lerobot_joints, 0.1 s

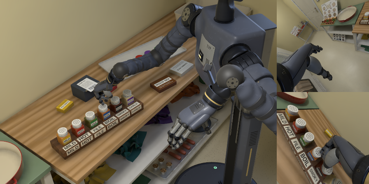R joints 26 27 -35 107 3 -98 66, 542 -221 127, 0 0 -100, 83 -56 0, 0, tips 21 44 80, 17 49 125, 6 44 74, -10 40 66, -23 39 59. L joints -21 80 65 121 89 -98 22, 376 441 462, 0 0 -100, -100 0 0, 96, tips 15 12 123, 21 -106 124, 4 -106 125, -13 -107 122, -28 -104 102. Torso joints 807. Base. Camera 693 1162 1238, -18 -77 -61, -96 28 -6
{"right_j1.pos": 26.1, "right_j2.pos": 26.7, "right_j3.pos": -34.6, "right_j4.pos": 107.2, "right_j5.pos": 2.9, "right_j6.pos": -98.4, "right_j7.pos": 65.8, "right_grip.pos": 0, "right_thumb_x.pos": 20.9, "right_thumb_y.pos": 44.4, "right_thumb_z.pos": 80.1, "right_index_x.pos": 17.1, "right_index_y.pos": 49.4, "right_index_z.pos": 124.6, "right_middle_x.pos": 6.1, "right_middle_y.pos": 43.7, "right_middle_z.pos": 74.4, "right_ring_x.pos": -10.0, "right_ring_y.pos": 40.0, "right_ring_z.pos": 66.0, "right_little_x.pos": -22.5, "right_little_y.pos": 38.6, "right_little_z.pos": 59.3, "left_j1.pos": -21.1, "left_j2.pos": 79.7, "left_j3.pos": 65.1, "left_j4.pos": 121.4, "left_j5.pos": 88.9, "left_j6.pos": -98.4, "left_j7.pos": 22.2, "left_grip.pos": 100, "left_thumb_x.pos": 15.0, "left_thumb_y.pos": 12.0, "left_thumb_z.pos": 123.1, "left_index_x.pos": 21.1, "left_index_y.pos": -105.7, "left_index_z.pos": 124.2, "left_middle_x.pos": 4.0, "left_middle_y.pos": -106.2, "left_middle_z.pos": 125.3, "left_ring_x.pos": -12.5, "left_ring_y.pos": -106.9, "left_ring_z.pos": 121.5, "left_little_x.pos": -28.1, "left_little_y.pos": -104.4, "left_little_z.pos": 102.2, "t1.pos": 807.4, "forward.pos": 0.0, "left.pos": 0.0, "turn_left.pos": 0.0}

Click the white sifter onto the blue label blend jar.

{"right_j1.pos": 23.1, "right_j2.pos": 28.8, "right_j3.pos": -33.0, "right_j4.pos": 112.4, "right_j5.pos": 2.7, "right_j6.pos": -101.5, "right_j7.pos": 67.3, "right_grip.pos": 0, "right_thumb_x.pos": 21.5, "right_thumb_y.pos": 45.1, "right_thumb_z.pos": 80.2, "right_index_x.pos": 17.1, "right_index_y.pos": 46.4, "right_index_z.pos": 124.6, "right_middle_x.pos": 6.0, "right_middle_y.pos": 43.7, "right_middle_z.pos": 74.4, "right_ring_x.pos": -10.0, "right_ring_y.pos": 40.0, "right_ring_z.pos": 66.6, "right_little_x.pos": -22.5, "right_little_y.pos": 38.6, "right_little_z.pos": 59.2, "left_j1.pos": -21.0, "left_j2.pos": 79.6, "left_j3.pos": 65.1, "left_j4.pos": 121.5, "left_j5.pos": 88.9, "left_j6.pos": -98.5, "left_j7.pos": 22.2, "left_grip.pos": 100, "left_thumb_x.pos": 15.0, "left_thumb_y.pos": 12.0, "left_thumb_z.pos": 123.1, "left_index_x.pos": 21.1, "left_index_y.pos": -105.7, "left_index_z.pos": 124.2, "left_middle_x.pos": 4.0, "left_middle_y.pos": -106.2, "left_middle_z.pos": 125.3, "left_ring_x.pos": -12.5, "left_ring_y.pos": -106.9, "left_ring_z.pos": 121.5, "left_little_x.pos": -28.1, "left_little_y.pos": -104.4, "left_little_z.pos": 102.2, "t1.pos": 808.0, "forward.pos": 0.0, "left.pos": 0.0, "turn_left.pos": 0.0}
